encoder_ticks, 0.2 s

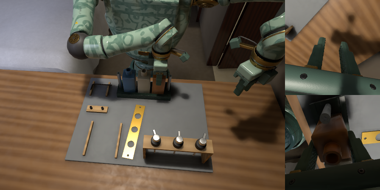R joints 86 -5 -80 100 124 -130 -125, 355 96 122, 0 0 -100, 100 8 0, 52. L joints 141 66 -124 108 141 -109 111, 457 366 228, 0 0 -100, -62 78 0, 27. Torso joints 267. Base. Camera 853 119 695, -57 -11 -82, -17 99 -1
3023,1990,1136,3185,3456,569,621,52,3657,2796,640,3273,3656,807,3308,27,267,0,0,2048

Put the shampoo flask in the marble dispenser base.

3016,1991,1133,3185,3447,570,618,42,3658,2796,640,3273,3655,807,3308,27,267,0,0,2048
